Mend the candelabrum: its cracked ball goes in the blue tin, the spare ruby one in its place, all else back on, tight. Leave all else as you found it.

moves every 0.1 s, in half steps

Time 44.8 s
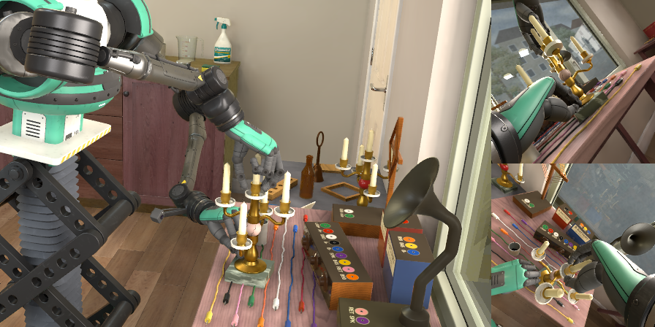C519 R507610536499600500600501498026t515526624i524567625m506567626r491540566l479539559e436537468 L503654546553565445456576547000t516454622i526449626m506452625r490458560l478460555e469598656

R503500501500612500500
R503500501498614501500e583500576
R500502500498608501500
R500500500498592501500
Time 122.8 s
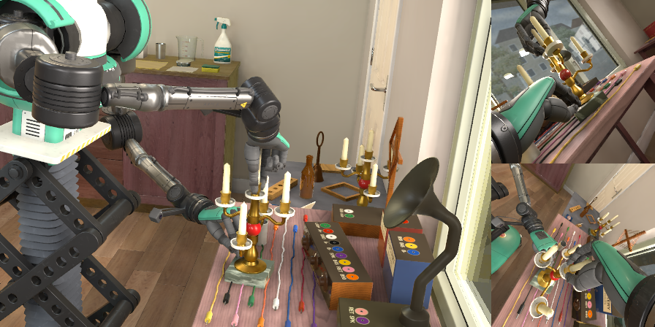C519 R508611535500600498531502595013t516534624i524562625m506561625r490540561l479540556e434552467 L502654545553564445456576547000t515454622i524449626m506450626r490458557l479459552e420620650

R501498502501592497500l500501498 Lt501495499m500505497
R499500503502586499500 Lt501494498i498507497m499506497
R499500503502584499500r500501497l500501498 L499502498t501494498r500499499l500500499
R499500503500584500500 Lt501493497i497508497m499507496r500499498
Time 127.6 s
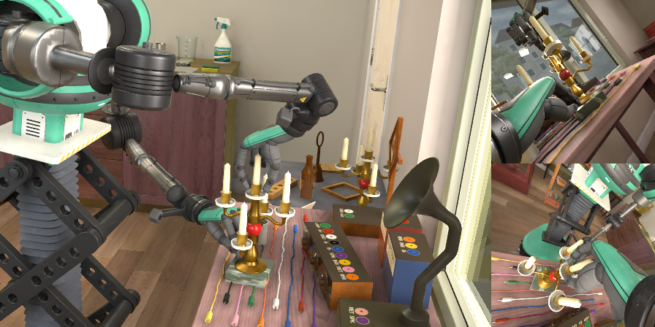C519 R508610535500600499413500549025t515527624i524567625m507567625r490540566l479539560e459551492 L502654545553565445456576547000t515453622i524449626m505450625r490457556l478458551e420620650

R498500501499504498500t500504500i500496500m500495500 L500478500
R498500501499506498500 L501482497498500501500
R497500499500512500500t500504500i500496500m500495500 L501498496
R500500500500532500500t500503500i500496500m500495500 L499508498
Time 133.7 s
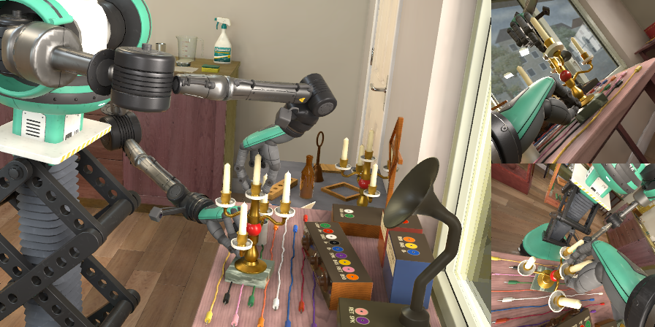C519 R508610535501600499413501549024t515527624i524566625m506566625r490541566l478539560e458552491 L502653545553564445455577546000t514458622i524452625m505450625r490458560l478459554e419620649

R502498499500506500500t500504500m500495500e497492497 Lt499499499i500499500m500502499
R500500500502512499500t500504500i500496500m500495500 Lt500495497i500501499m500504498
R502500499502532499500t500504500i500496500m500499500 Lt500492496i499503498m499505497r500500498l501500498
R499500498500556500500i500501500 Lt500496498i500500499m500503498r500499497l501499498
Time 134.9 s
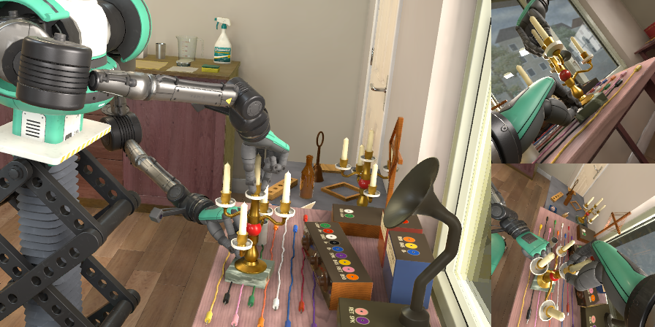C519 R508611535500600499554501584013t516533624i524562626m506560625r490540561l479539555e431546466 L502653544553564445455577546000t514457620i524453625m505451625r490458557l478459552e420620649

R500500500500582500500r500500497l500500498 Lt500498500i500498500m500502499r499500500
R498500501502578499500 Lt501492498i499502499m500505497
R498500501502578499500r500501497l500501498 Lt501491498r499500500
R500500500500582500500 Lt502491498i499503498r500499499
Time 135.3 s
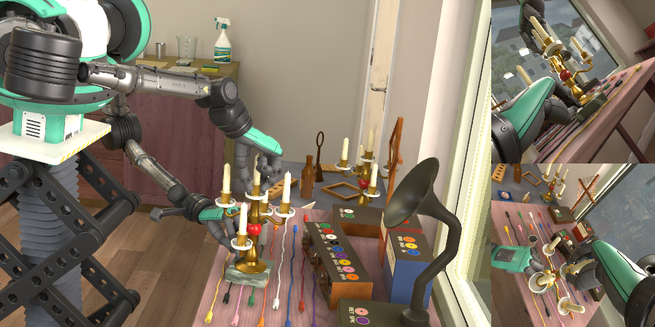C519 R507611535500600500591500542013t515533624i524561625m506560625r490541558l479540553e428543464 L502653545553564445455577546000t514456621i524453625m505450625r489458557l478458552e420620649

R501500502500592500500 Ll500500499
R501498502500600500500r500501499l500501499 Lm500506497
R503498501499608498500e569502545 Lt502491497r500500499
R503500501500612500500
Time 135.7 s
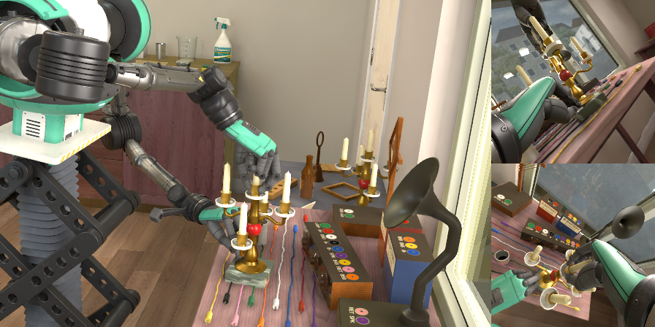C519 R508611535500600500596500473013t515533624i524561625m506560625r490542557l478541552e437544469 L502653544553564445455577547000t514455622i524453624m505450625r490457556l478458551e420620649

R503498501500614500500m500494498r499501499l500501499 Li498503498
R502498499498612501500e578512572 Lt503490497
R502498499498596501500
R502498499498574501500
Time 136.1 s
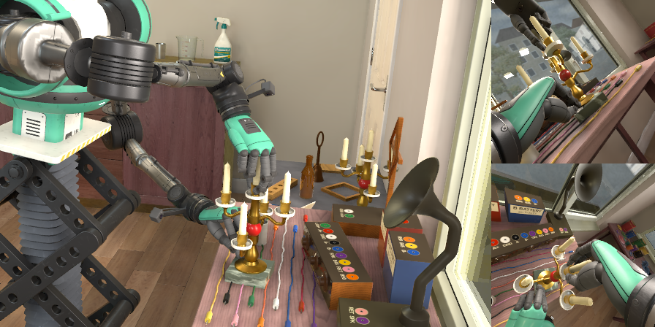C519 R508611535501600499554499416013t514532624i524560625m506560625r490542556l478542551e452547482 L502653545553564445455577546000t514455622i523453625m505450625r490457556l478459551e420620650

R502498499498542501500 L499500498
Lt503491497
R499498498501502502500
Rt502514496i499495499r500501500
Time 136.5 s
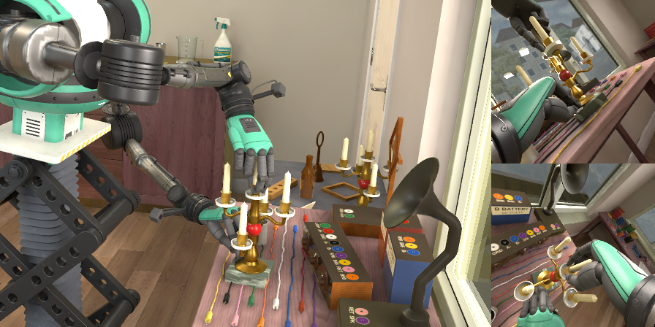C519 R508611535501600499544499410013t514532624i524560625m506560625r490542556l478542551e455548486 L502653544553564445455577546000t513455622i523453625m505450625r490457556l478459551e420620649

hold
Rt501510497i499496499m500496498
R502500499500498500500t500503499i500499499m500499499r500499500
R500500500500496500500t500499500i500500499m500501500
R500498500500494500500t500499500i500502500m500502500
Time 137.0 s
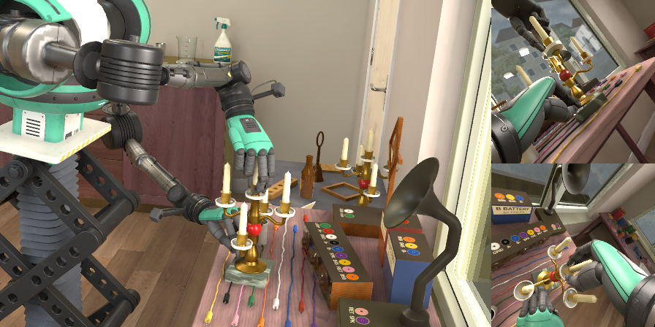C519 R508611535500600499545499411016t514530624i524561625m506561625r490542556l478542551e454548485 L502653544553564445455577546000t513455622i523453625m505450625r490457556l478459551e420620649

R500500500500486500500t500498500i500502500m500502500e496490493
R500500500500466500500t500498500i500503500m500503500
R500500500501442502500t500497500i500503500m500504500
R497498499501416502500i500503500l500500501e446484444
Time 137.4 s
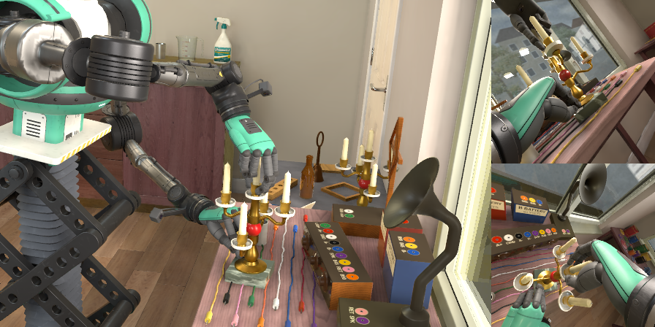C519 R508611535500600499570500428022t514528624i524564625m506565625r490542556l478542551e451546481 L502653544553564445455577546000t514455622i523453625m505450625r490457556l478459551e420620649

R497498499500396500500t501499500i500502500m500503500r500499502l500499501
R497498499500388500500i500502500r500499506l501498505e420488433
R499502498500388500500r500499505l501499503
R499500498502392499500t500499500l501499505
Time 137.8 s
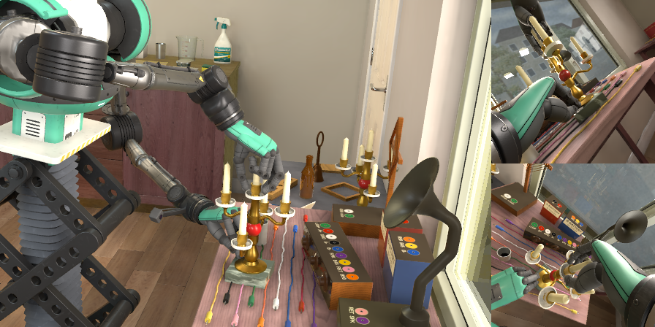C519 R508611535499600498600501498025t515527624i524566625m506567625r490541561l478540555e436544469 L502653544553564445456577546000t514455622i523453625m505450625r490457556l478459551e420620649

R499500498502398499500r500500502l501499504e443486468
R501498497502408499500i500501501r500500502
R502496499502416499500r500500502l500500502
R502500499502420499500r500500502l500500502
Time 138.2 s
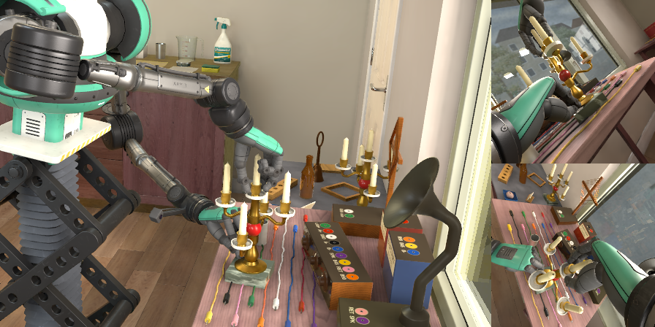C519 R507611535500600499581501558026t514526624i524568626m506567625r490541564l479539559e428542464 L502653544553564445456577546000t514455622i523453625m505450625r490457556l478459551e420620649

R504498499502420499500r500500502
R503498501500420500500r500500502e520534508
R502500499500416500500
R500502500500404500500
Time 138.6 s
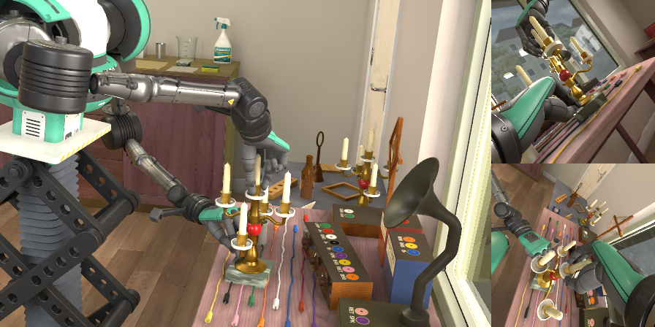C519 R508611535500600499536501593026t514526624i524568626m506567625r490541566l479539560e432547466 L502653544553564445455577546000t514455622i523453625m505450625r490457556l478459551e420620649

R502498499500394500500
R501500502500388500500
R501500502500386500500
R501500502498384501500e582504579
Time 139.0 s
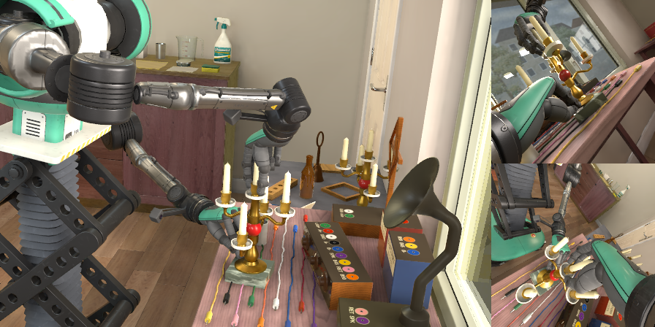C519 R508610535501600500458500591026t514526624i524568626m506567625r490541566l479539560e445553476 L502653544553564445455577546000t514455622i523453625m505450625r490457556l478459551e420620649

R501500502498390501500e574488581
R501500502498406501500
R502498499498428501500
R499500498496458501500
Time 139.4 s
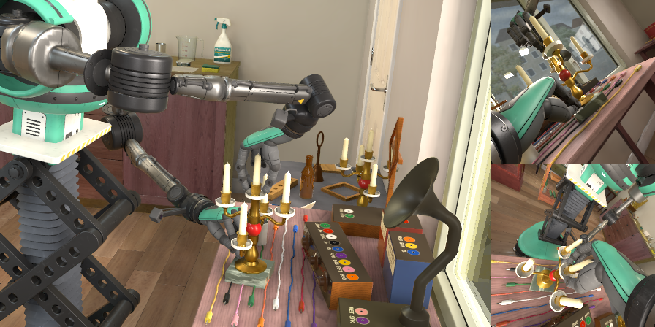C519 R508610535500600501414500551026t514526624i524568626m506567625r490541566l479539560e457552490 L502653544553564445455577546000t514455622i523453625m505450625r490457556l478459551e420620649

hold
R499500498497498499500
hold
hold
R500500500500502500500t501503500i500495500m500496500 L500502500
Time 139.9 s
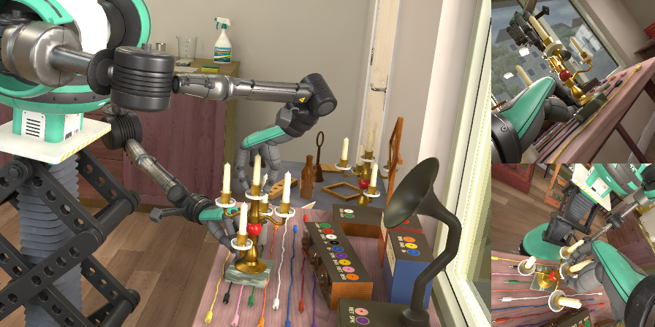C519 R508610535501600500412501548026t514526624i524568626m506567625r490541566l479539560e458552491 L502653544553564445455577546000t514455622i523453625m505450625r490457556l478459551e420620649

R499500503500504500500t501504500i500493500m500495500 L502504499
R499500503500506500500i500493500m500495500
R500500500500512500500t500504501i500493500m500495500
R501500497500532500500t500503500i500498499m500495500e486494477
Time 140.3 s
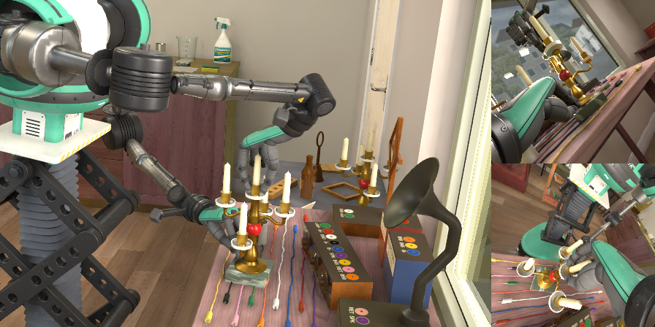C519 R508610535501600499415501553017t515530624i524561626m506562626r490541566l479539560e458552490 L502653544553564445456577546000t514454622i523453625m505450625r490457556l478459551e420620649

R501500497500556500500t500505500m500499500
R501500497500584500500t500504498i499495498m500498498l500500499
R501500497502604499500t501509497i498491498m500495497r500500498l500500498e436498426
R499498498502612499500t501513495i498489497m500492496r500500497l501500497
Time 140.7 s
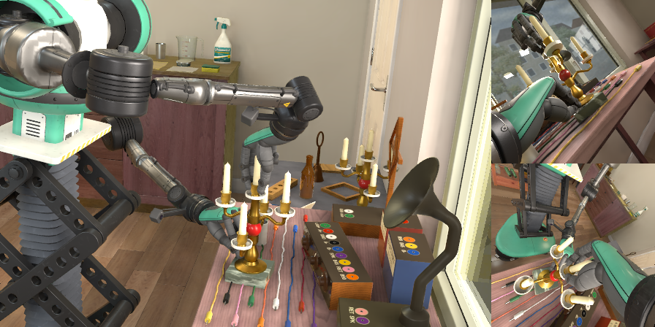C519 R508611535500600499454501589014t515532624i525560626m506561625r490541565l478539559e449551479 L502653544553564445456577546000t514454622i523453625m505450626r490457556l478459551e420620649

R499498498502614499500t501513496
R501500497502616499500r500500497l501501497e422480439
R499498498502614499500r500500497
R499498498502602499500t502513496l500500498
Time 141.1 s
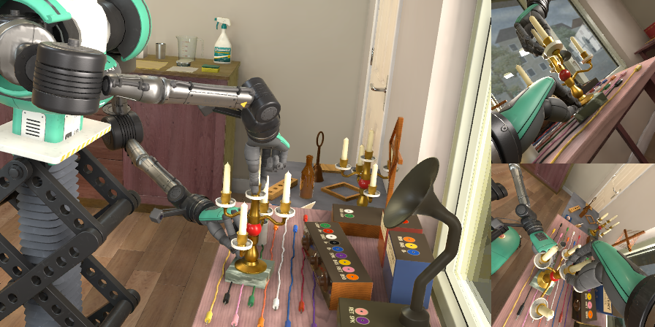C519 R508611535500600499532501595013t515532624i525559626m506560625r490541561l479540556e434548467 L502653544553564445456577546000t514454622i523453625m505450626r490457556l478459551e421620650

R500498500499588498500r500500497l500500498
R500498500499582498500
R498498501500580500500r500501497l500501498
R498498501502578499500
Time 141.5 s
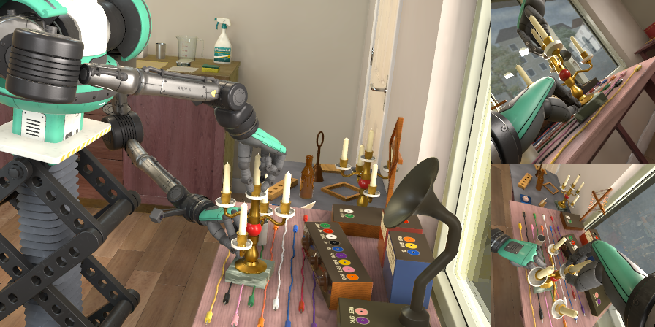C519 R508611535499600499580501560013t515532624i525559626m506560625r490541558l479540553e428543464 L502653544553564444456577546000t514454622i523453625m505450626r490457556l478459551e421620650

R498500501500582500500
R499498503499592498500r500501498l500501498
R499498503499600498500e549500528
R501498502500608500500
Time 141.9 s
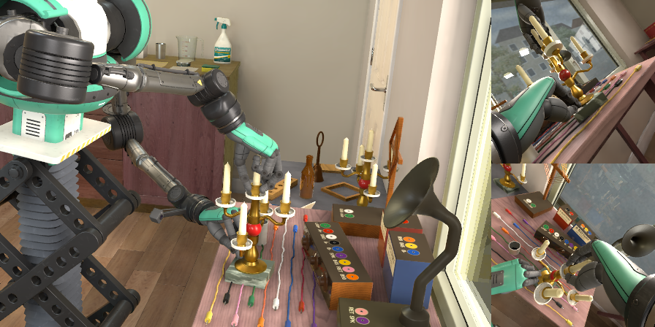C519 R508611535500600500599500510013t515532624i525559626m506560625r490542557l478541551e433544467 L502653544553564445456577546000t514454622i523453625m505450626r490457556l478459551e420620650

R501498502498612501500
R501498502498614501500e586506571
R501498502498610501500
R501498502498596501500
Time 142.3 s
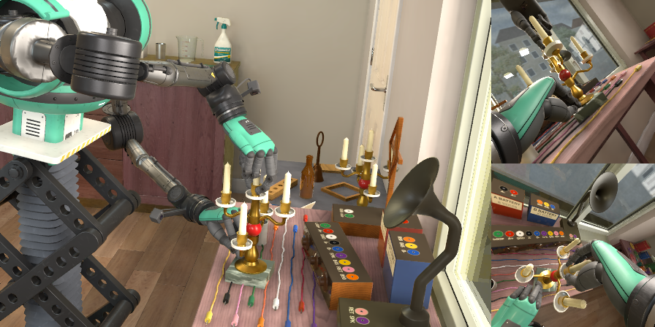C519 R508611535500600500571500430013t515532624i525559626m506560625r490542556l478542551e449545479 L502653544553564445456577546000t514454622i523453625m505450626r490457556l478459551e420620649

R500498500499574503500e544512551
R498498501499540503500
hold
R498498501498502501500t503509498i498493498m500495499r499501500
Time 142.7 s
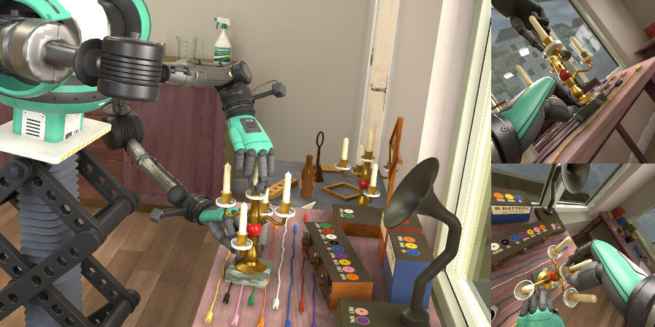C519 R508611535500600499544500410013t515532624i525559626m506560625r490542556l478542551e455547486 L502653544553564445456577546000t514454622i523453625m505450626r490457556l478459551e421620649

hold
hold
R500498500501498502500t501507498i499495498m500497498
R500498500501496502500t500502499i500498499m500499499
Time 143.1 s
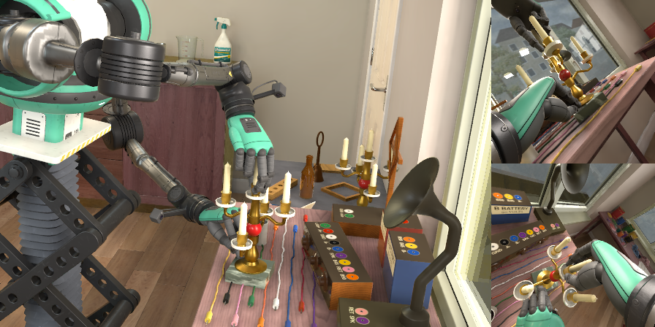C519 R508611535500600499544499410013t516532624i525559626m507560626r490543556l478542551e455547486 L502653544553564445456577546000t514454622i523453625m505450626r490457556l478459551e421620650

R500498500500494500500t499499500i500501500m500501500
R500498500500490500500t499499500i500501500m500502500
R500500500500470500500t500498500i500502500m500502500
R500500500500444500500t500498500i500502500m500503500
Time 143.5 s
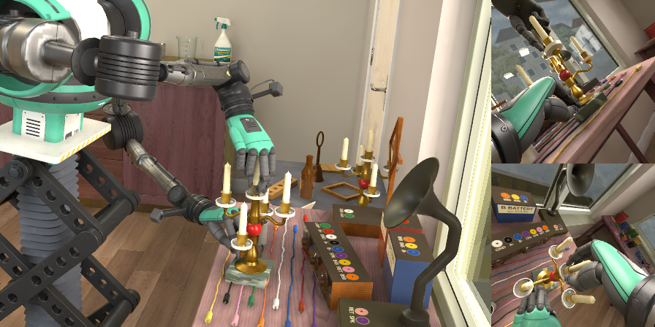C519 R508610535499600499553500415017t516530624i525561626m507562625r489543556l478542551e453546484 L502653544553564445456577546000t514454622i523452625m505450626r490457556l478459551e421620650

R499500498500416500500t500495500i500507500m500505500r500499502l500499501e448484443
R499498498500398500500t500497500i499506500r501498503l500499504
R499498498500388500500r500498506l500499503e418490430
R499500498502388499500r500500504l501499505
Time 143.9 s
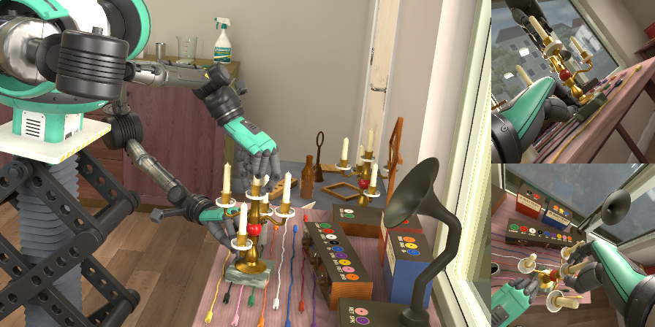C519 R508611535499600498594500467026t516526624i524568626m507567625r490541559l478540554e441544472 L502653544553564445456577546000t514454622i523452625m505450626r490457556l478459551e421620649

R499500498502392499500t499500500i500500499r500500503e425496451
R499500498502398499500r500500502l500500503e443486468
R502498499502406499500r500500502l500500502
R502498499502414499500r500500502
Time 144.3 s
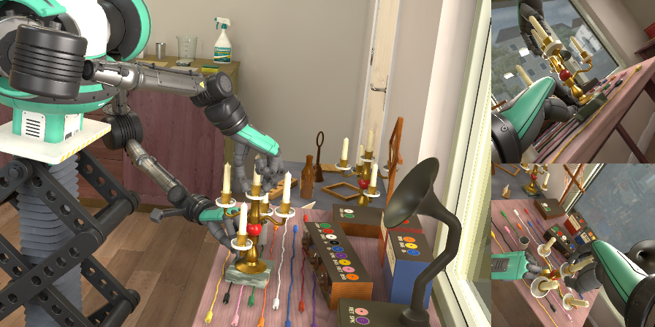C519 R507611535499600498592501538027t515526624i524567625m507567625r490541563l478540558e429542465 L502653544553564445456577546000t514454622i523452625m505450626r490457556l478459551e421620649

R502500499502420499500r500500502l501500501
R504498499502422499500r500500502l501500501 Li498504498
R504498499500422500500e517530507
R502500499500418500500r500499501l500499501
